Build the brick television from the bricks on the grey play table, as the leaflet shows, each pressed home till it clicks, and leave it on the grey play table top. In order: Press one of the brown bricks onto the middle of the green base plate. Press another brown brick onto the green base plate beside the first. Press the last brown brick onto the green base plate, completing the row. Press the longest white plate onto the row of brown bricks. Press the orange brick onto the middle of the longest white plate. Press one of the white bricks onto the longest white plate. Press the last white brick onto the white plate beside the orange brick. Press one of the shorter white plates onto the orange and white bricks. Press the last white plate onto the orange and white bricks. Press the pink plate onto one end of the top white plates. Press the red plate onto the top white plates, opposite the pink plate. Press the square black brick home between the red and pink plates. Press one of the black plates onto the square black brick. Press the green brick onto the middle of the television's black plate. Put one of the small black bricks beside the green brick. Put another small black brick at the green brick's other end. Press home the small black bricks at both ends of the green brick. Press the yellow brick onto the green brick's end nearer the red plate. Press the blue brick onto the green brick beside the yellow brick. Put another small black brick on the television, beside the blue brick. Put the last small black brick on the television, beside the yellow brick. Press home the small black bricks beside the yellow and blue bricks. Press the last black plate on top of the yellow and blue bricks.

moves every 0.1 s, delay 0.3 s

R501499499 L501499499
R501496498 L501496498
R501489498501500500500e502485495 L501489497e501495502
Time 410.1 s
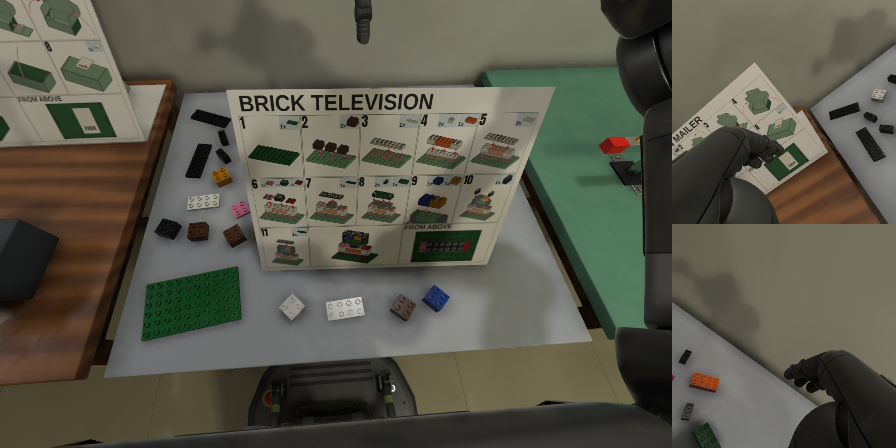C563 R510545350500600500493500600096t515488623i521606624m504606625r487607622l472604602e580531306 L398542312500600500507500400096t515512623i521394624m504394625r487393622l472396602e367542235

R501480497e502474491 L502480497501500500500e502491503
R502472497e502465488 L502473497e503484504
R502471497e500466489 L501472497e504482506
R502475499e500470490 L501474499e504482505
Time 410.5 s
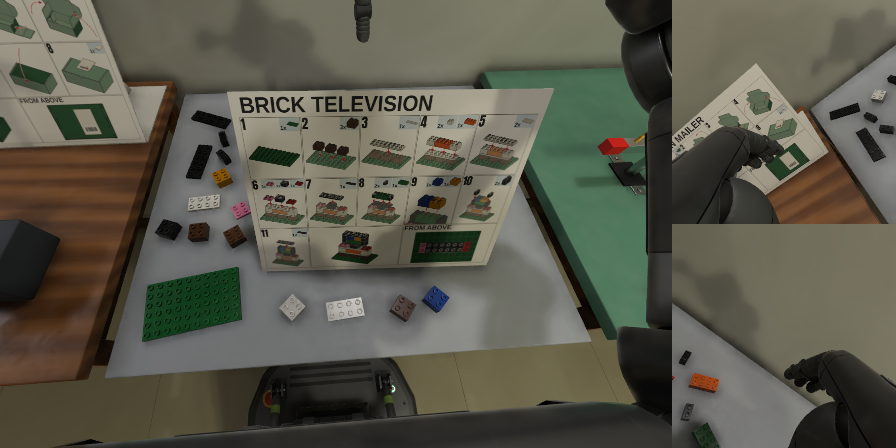C562 R510544350500600500493500600096t515488623i521606624m504606625r487607622l472604602e580530306 L398541312500600500507500400096t515512623i521394624m504394625r487393622l472396602e367543236

R501477500e499472491 L501476501e503481503
R501480500e499475492 L501478501e503481501
R501477499e499473492 L501477500e503481501
R501476499e499472492 L502476499e503480501
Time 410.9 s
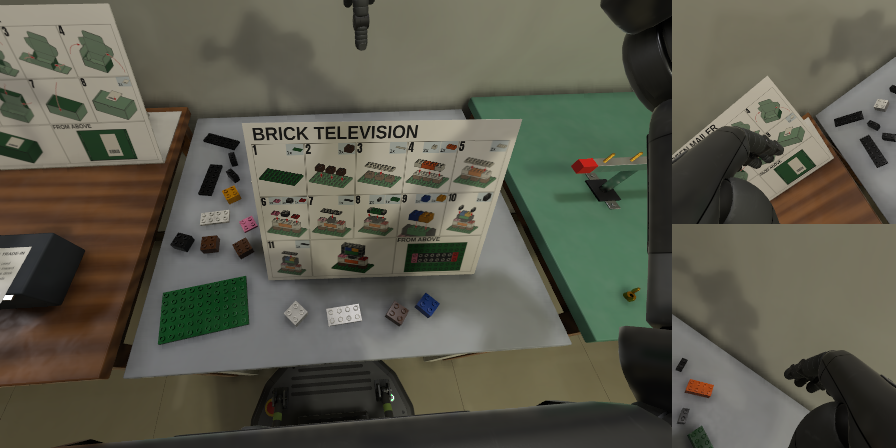C559 R509544356500600501493499600096t515488623i521606624m504606625r487607622l472604602e580528308 L397542318500600501507501400096t515512623i521394624m504394625r487393622l472396602e368547245

R501477500e499472493 L502476499e503480501
R501479500e499473493 L501477500e503480501
R501478500e499473494 L501478501e503481502
R501480500e499474494 L501480500e503482501
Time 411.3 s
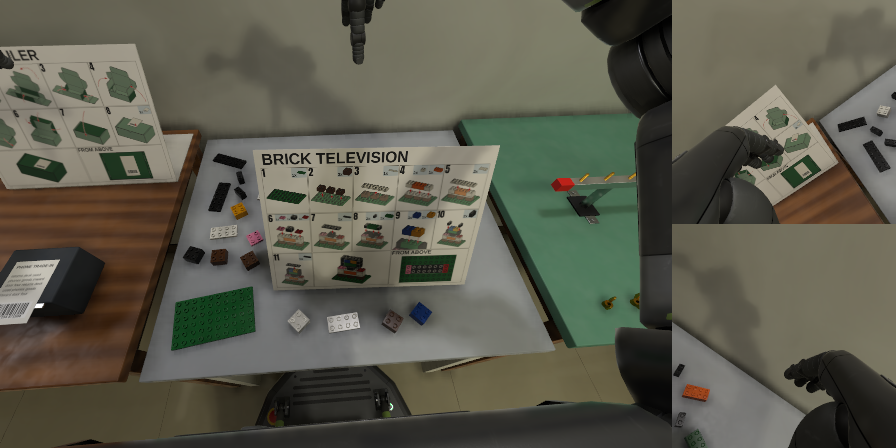C557 R509546361500600501493499600096t515488623i521606624m504606625r487607622l472604602e580528310 L397544323500600501507501400096t515512623i521394624m504394625r487393622l472396602e369550251

R501485500e500478495 L501485500e502485499
R501493500499500500500e500487497 L501492500e502493501
R502498500
hold
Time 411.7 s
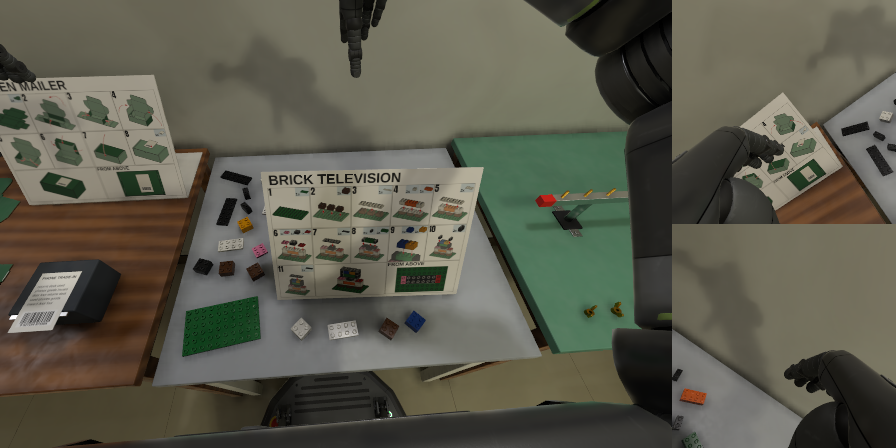C555 R508548366500600501493500600096t515488623i521606624m504606625r487607622l472604602e579527311 L397546328500600500507500400096t515512623i521394624m504394625r487393622l472396602e369553256

hold
hold
R501497498
hold
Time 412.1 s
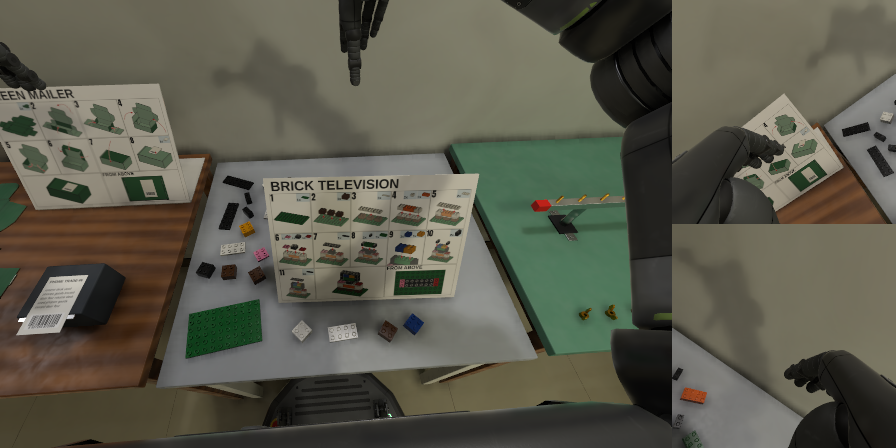C555 R508551367500600499493501600096t515488623i521606624m504606625r487607622l472604602e579527311 L396548329500600500507500400096t515512623i521394624m504394625r487393622l472396602e370554256

Lr500504501
Li501500500m501500500r500524499l501512505
Li502500500m502500500r501557481l504543504
Li502500500r502558455l507562480
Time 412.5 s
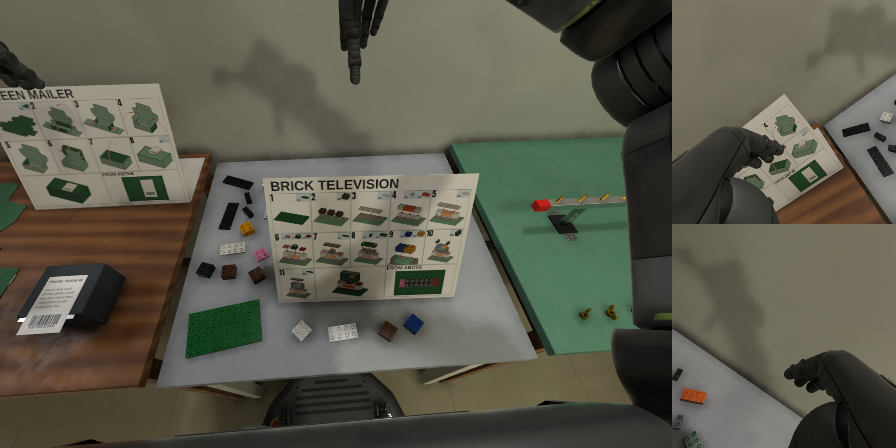C554 R508550367500600500493500600096t515488623i521606624m504606625r487607622l472604602e579527311 L397548329500600501507501400096t515512623i521394624m504394625r487393622l472396602e370554257

Lr503535451l505548455
Lr501509469l502519458
Ll500500478
Lr500500498l501500495
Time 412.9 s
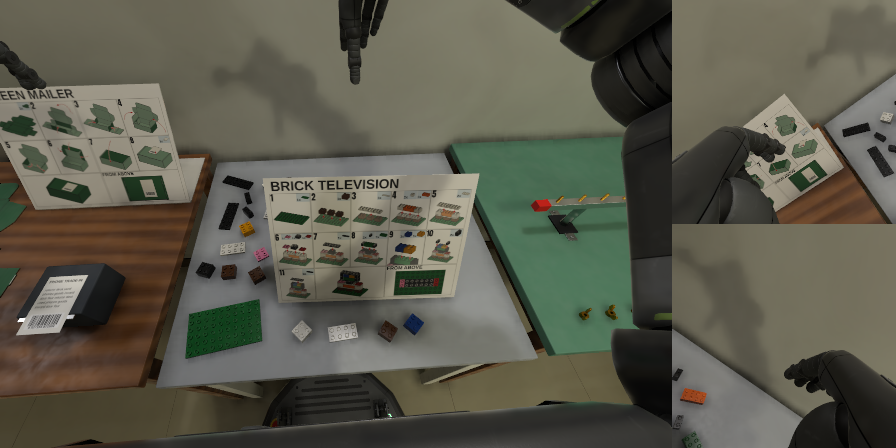C554 R508550367500600500493500600096t515488623i521606624m504606625r487607622l472604602e579527311 L397548329500600501507501400096t515512623i523395624m506394625r489457589l478454594e370554256

L506501498499501500500t500496501i500507501m500504500r500500496l501500497
L520507494499504499500t500491501i500512501m500509500
L535515490500507498500t500489501i501514500m500512500
L548521487500509497500t500487500i501512500m500512500
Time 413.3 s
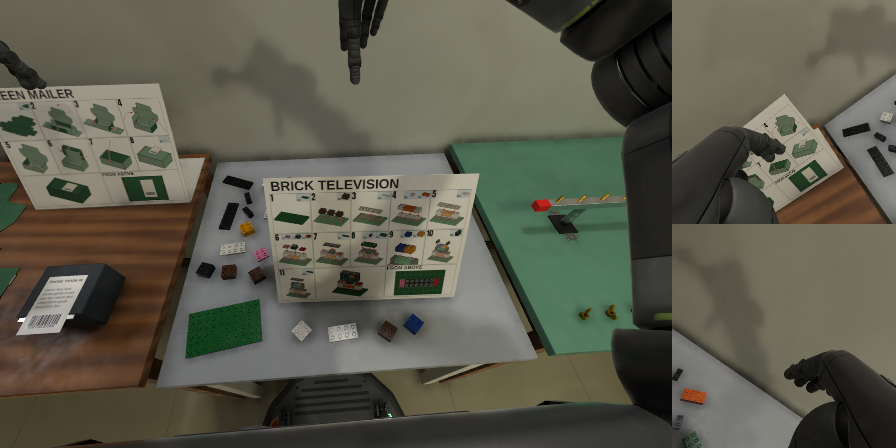C554 R508550367500600500493500600096t515488623i521606624m504606625r487607622l472604602e579527311 L397548329500600501507501400096t515512623i523395624m506394625r490460569l479462562e370554256

L556525486500509496500t500488500i500512500m500512500
L561529487500509496500t500488500i500513500m500512500
L560530489500509496500t500487500i500505500m500512500
L560530491499508497500t500495500i500505500m500505500
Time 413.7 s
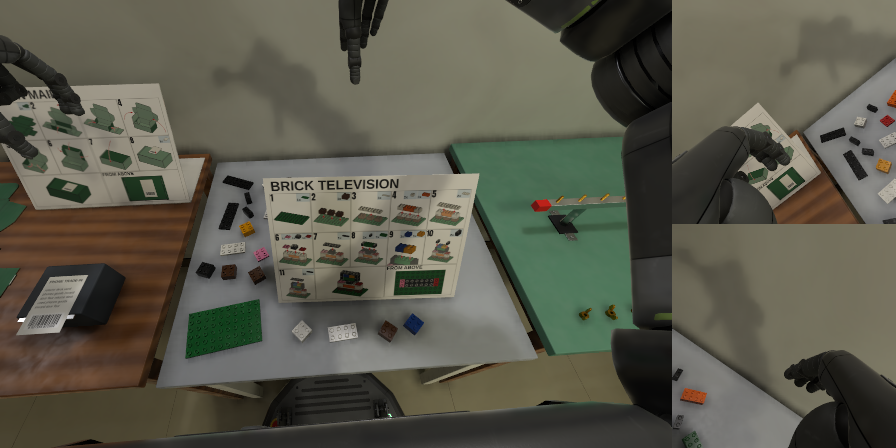C554 R508550367500600500493500600096t515488623i521606624m504606625r487607622l472604602e579527311 L411555325503600500497500400072t515497624i524413625m506408625r490460566l479461559e370556256

L559531493499508497500t500497500m500505500
L560532494499508497500t500501500i500501500m500501500
L559533495500508497500t500491499i500504499m500505499r500499499l500499499
L558534495500507497500t500498500i500501500m501502500r500499500l500499500
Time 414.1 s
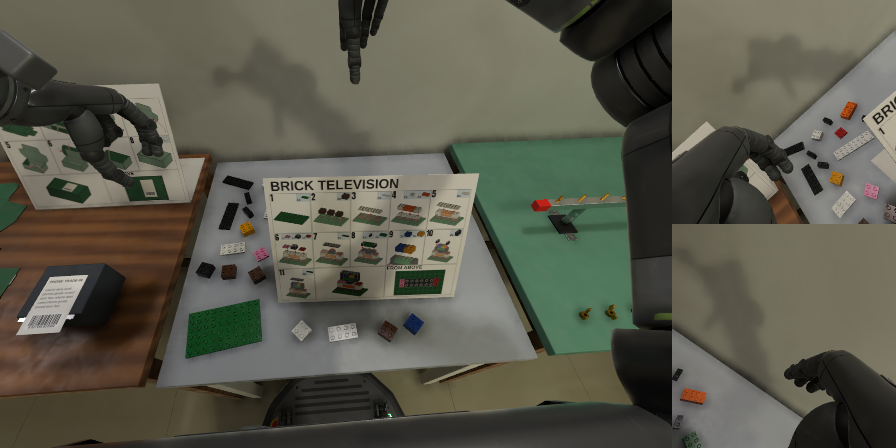C554 R508550367500600500493500600096t515488623i521606624m504606625r487607622l472604602e579527312 L435567322508600498486500401050t515486624i524422625m506420625r490460566l479461559e372562261

L558535495499507497500t500494500i500503500m500504500
L557535495499507497500t500502500i500498500m500499500l500500501
L557536494499507497500m500499500
L556537492500507497500i500498500r500501500
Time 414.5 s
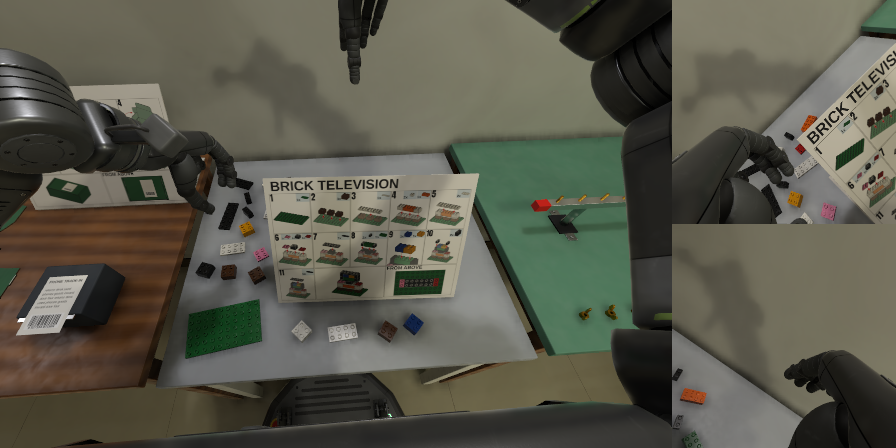C555 R508550367500600500493500600096t515488623i521606624m504606625r487607622l472604602e579526311 L458581320511599497476500403042t515481624i524425625m506424625r490459566l479460559e381571273

L555537490500507497500
L553538486499507497500
L552539483499507497500
L551540479499507498500
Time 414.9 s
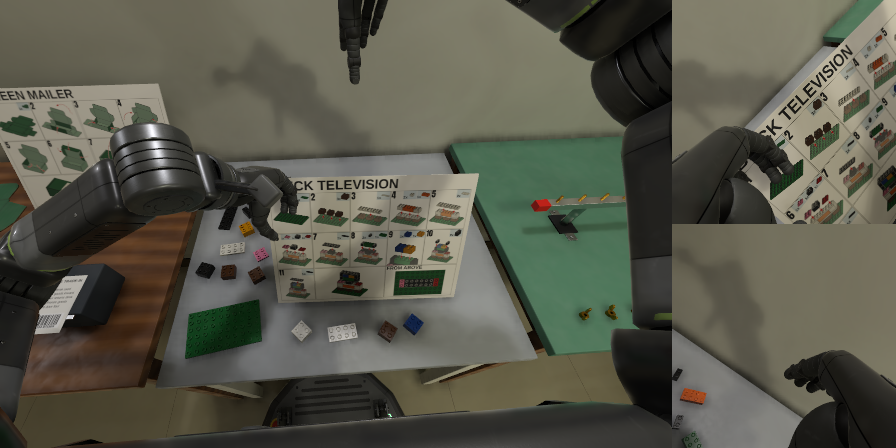C555 R508550367500600500493500600096t515488623i521606624m504606625r487607622l472604602e578526311 L481596317515599494466499406044t515483624i524424625m506424625r490460566l478461560e394582283

L549540476500507498500e532527499
L546539473499506497500e530526495
L544539470499506497500
L542541466499507497500
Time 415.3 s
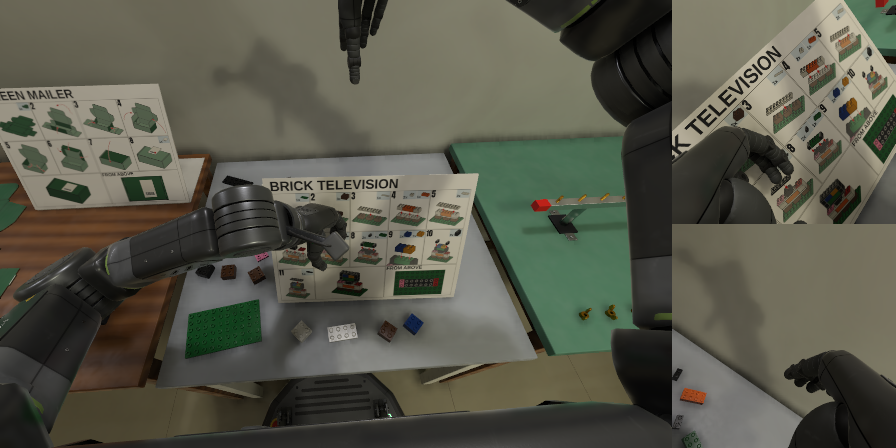C555 R508550367500600500493500600096t515488623i521606624m504606625r487607622l472604602e578526311 L502613310517598491457499410045t515483624i524423625m506424625r490460566l478461560e408595286

L539540466499507497500
L534538467499506498500
L528535471499505498500
L520530478e512514488
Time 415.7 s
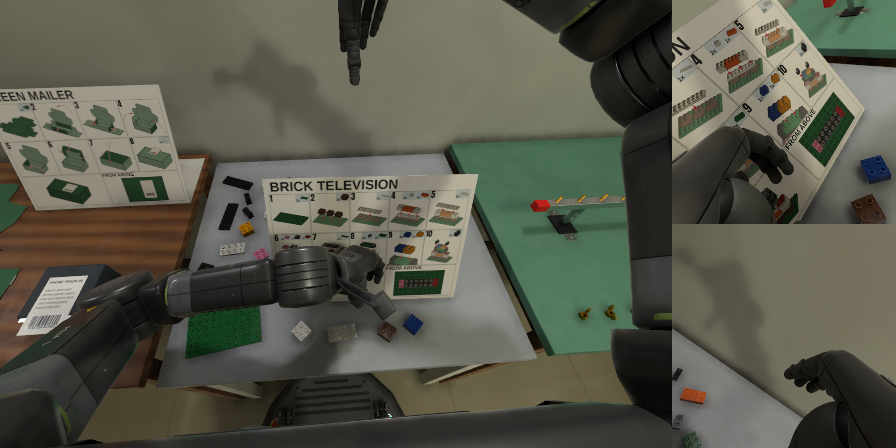C554 R508550367500600500493501600096t515488623i521606624m504606625r487607622l472604602e578527311 L519629298519597488449499414045t515483624i524423625m506424625r490460566l478461560e420606283

L512523486500502499500
L505513493
L501504496
hold
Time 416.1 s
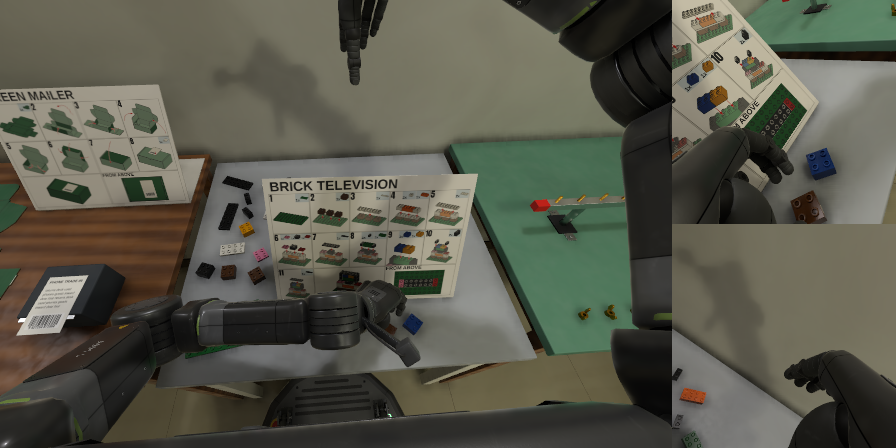C554 R508550367500600500493500600096t515488623i521606624m504606625r487607622l472604602e578527312 L530643288521597485444499417045t515483624i524424625m506424625r490460566l478461560e428614277

hold
hold
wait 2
L499498499
hold
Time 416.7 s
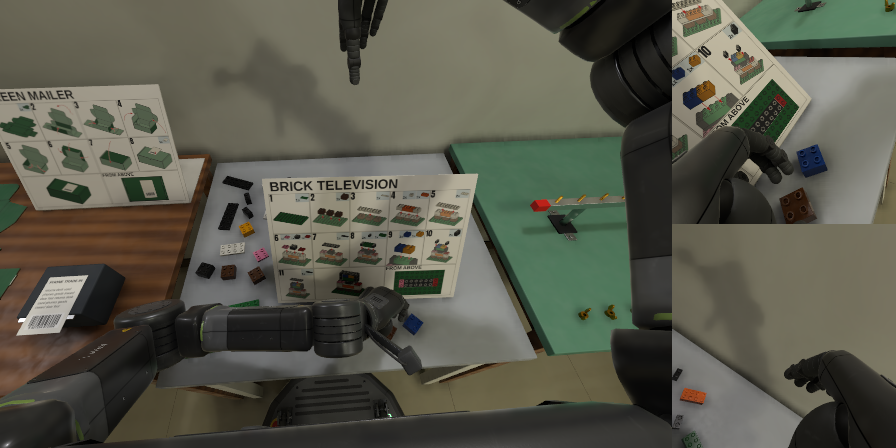C554 R508550367500600500493500600096t515488623i521606624m504606625r487607622l472604602e578527312 L531645287521597485443500418045t515483624i524424625m506424625r490460566l478461560e429615276

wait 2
L499510501
L499520502500501499500
L499523501
L500518500
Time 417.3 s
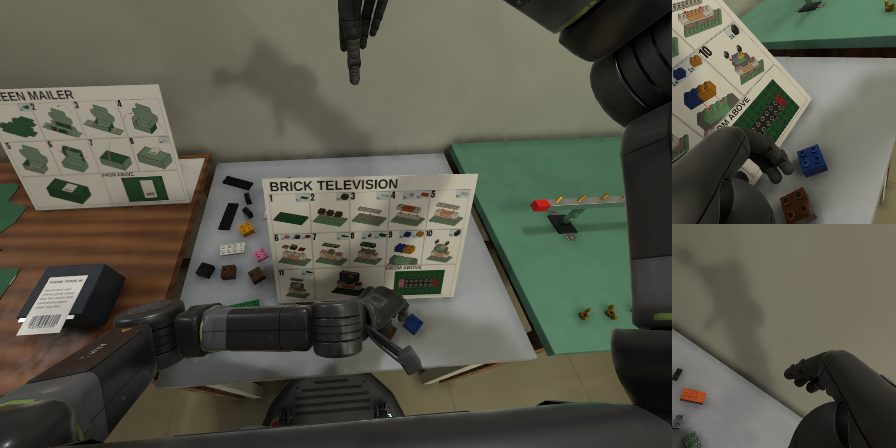C554 R508550367500600500493500600096t515488623i521606624m504606625r487607622l472604602e578527312 L531645287521597485443500418045t515483624i524424625m506424625r490460566l478461560e429615276

L500510499
hold
hold
Lt500497500i500502500m500503500
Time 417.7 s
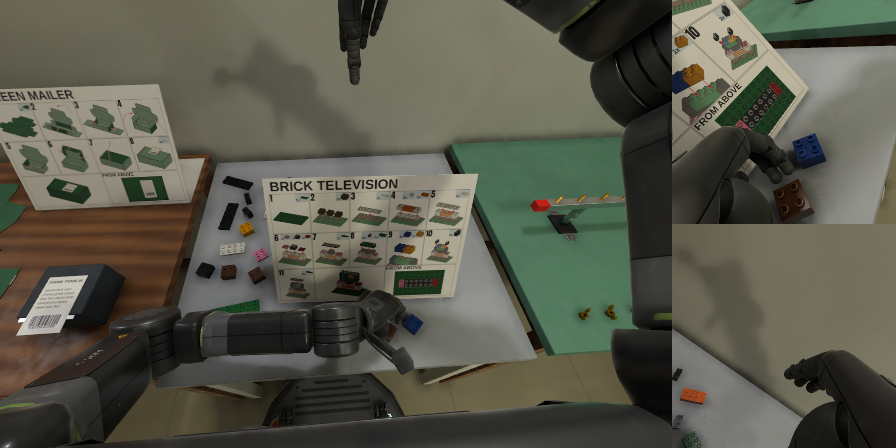C554 R508550367500600500493500600096t515488623i521606624m504606625r487607622l472604602e578527311 L530653288521596485442500418045t515483624i524424625m506424625r490460566l478461560e427617273

Lt500492500i500508500m500508500
Lt500488500i500511500m500512500
Lt500489500i500511500m500512500
Lt500497500i500501500m500500499
Lt501490498i499503499m500504498r500499499l501500499
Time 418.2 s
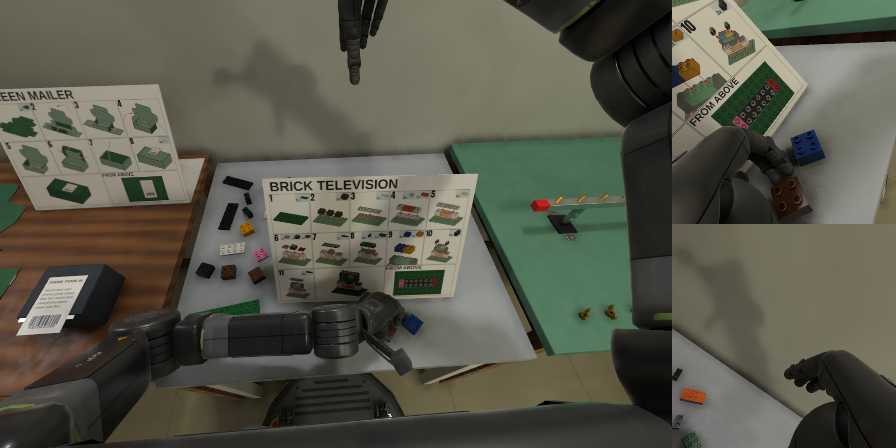C554 R508550367500600500493500600096t515488623i521606624m504606625r487607622l472604602e578527312 L530654288521596485442500418038t515480624i524427625m506427625r490460566l478461560e427617272

Lt502478493i498509497m499509495r500500497l501500497
Lt503470489i498515496m499515494
Lt502472489i498515495r500500497l501500497
Lt502471489i498517495m500517494r500500497
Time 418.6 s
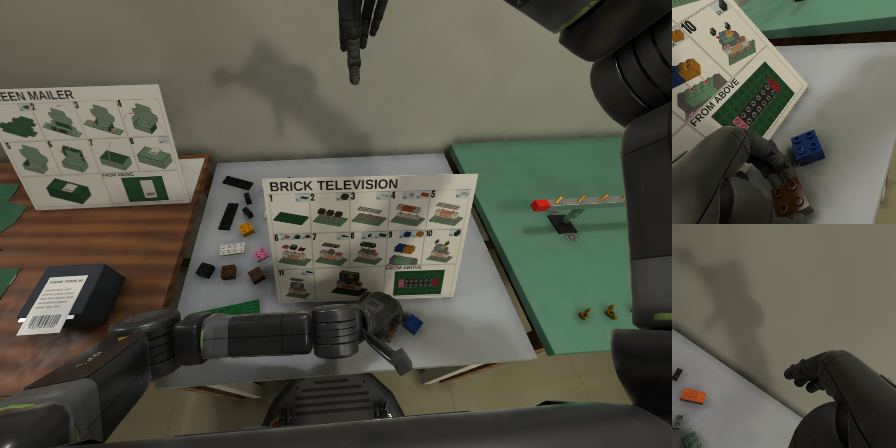C554 R508550367500600500493500600096t515488623i521606624m504606625r487607622l472604602e578527312 L530654288521596485442500418029t515475625i524432625m506432625r490460566l479461559e427617272

L500496500r500500497l500500498
L500482500r500500497l500500498
L498466500e502491513
L486457501r500499497l500499498e492486516
